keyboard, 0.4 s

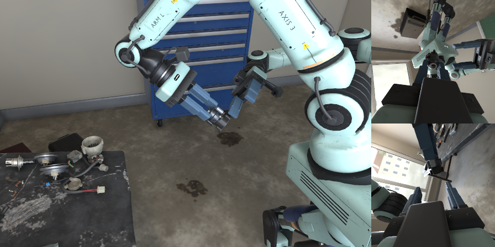R 149 386 637, -36 13 -92, -46 84 30, 63. L 55 365 580, 78 60 -19, 48 -37 79, 28. Camera 532, 0 57 82, 100 0 0

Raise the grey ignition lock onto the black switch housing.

R> d4 r2 w10 L> a63 f18 s42 k1 q8 j13 x14
